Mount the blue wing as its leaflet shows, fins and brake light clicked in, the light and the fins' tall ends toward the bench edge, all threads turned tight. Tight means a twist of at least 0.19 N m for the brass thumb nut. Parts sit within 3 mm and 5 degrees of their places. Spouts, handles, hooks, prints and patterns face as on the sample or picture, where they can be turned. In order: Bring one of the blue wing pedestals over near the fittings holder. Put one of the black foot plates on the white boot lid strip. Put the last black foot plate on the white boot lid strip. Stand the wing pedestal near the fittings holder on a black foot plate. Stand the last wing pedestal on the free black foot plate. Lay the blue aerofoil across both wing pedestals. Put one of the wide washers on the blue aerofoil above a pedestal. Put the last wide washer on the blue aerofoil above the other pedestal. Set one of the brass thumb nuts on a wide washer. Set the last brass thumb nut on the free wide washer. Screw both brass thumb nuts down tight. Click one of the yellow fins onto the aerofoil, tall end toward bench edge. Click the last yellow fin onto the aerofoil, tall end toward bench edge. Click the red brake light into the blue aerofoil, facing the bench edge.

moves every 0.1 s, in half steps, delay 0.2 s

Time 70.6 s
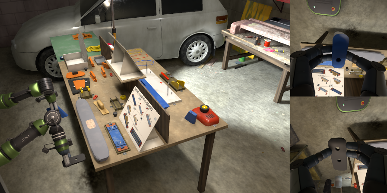C533 R403729454507600503459500591030t500476628i512524630m488524630e327691416 L356729559506600503459499591022t500520630i512480630m488480630e276691528

B491474500
B493480500
B495486500
B496491500
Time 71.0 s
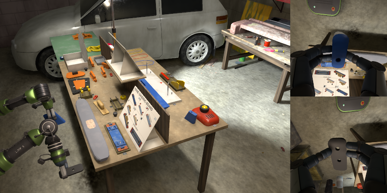C533 R403729441507600503459500591030t500476628i512524630m488524630e327691401 L356729546506600503459499591022t500519629i512480630m488480630e277691514

B498496501
B500496505
B501492511
B500485518
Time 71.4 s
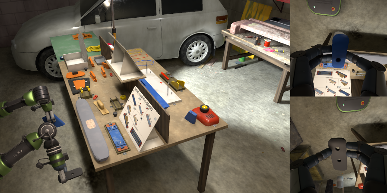C533 R404729435507600503459500591030t500476628i512524630m488524630e328691396 L357729540506600503459499591022t500519629i512480630m488480630e277691509

B500479525
B500474531
B501468538
B501463544
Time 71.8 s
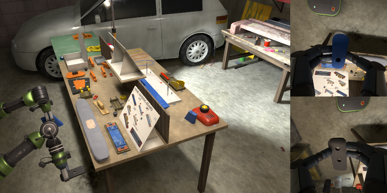C533 R407729437507600503454501589030t500476628i512524630m488524630e333691393 L355729539506600503455500589022t500519629i512480630m488480630e277691502

B501459550
B502455556
B503450561
B503446566
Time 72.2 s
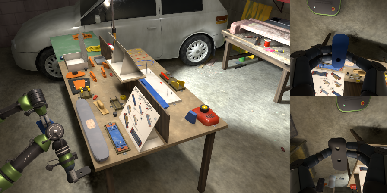C533 R415729435506600504444500583030t500476628i512524630m488524630e347691383 L350729530506600504444500583022t500519629i512480630m488480630e278691485

B503442570
B503439574
B504436577
B504434580
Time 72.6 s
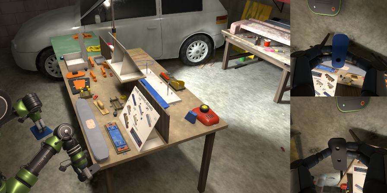C533 R427729437505600505429501570030t500476628i512524630m488524630e371691373 L346729518505600505429500570022t500519629i512480630m488480630e284691459

B504432583
B505431585
B505430586
B505429586
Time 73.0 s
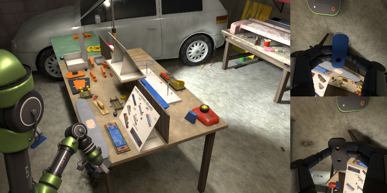C533 R442729441504600506414500551030t500476628i512524630m488524630e403691366 L344729500503600506414500552022t500519629i512480630m488480630e297691429

B505429586
B505430586
B505431585
B504432583
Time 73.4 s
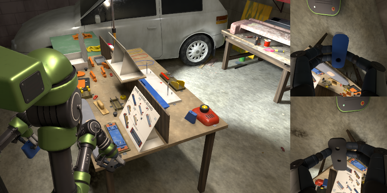C533 R457729450502600507404500528030t500476628i512524630m488524630e438691368 L347729483502600507404500528022t500519629i512480630m488480630e319691402

B504433581
B504436579
B504438575
B503441571
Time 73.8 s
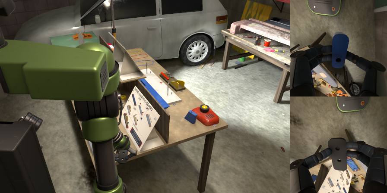C533 R468729463501600507400500503030t500476628i512524630m488524630e470691377 L353729467500600507400500504022t500519629i512480630m488480630e346691382

B503445567
B503449563
B502453558
B501457552
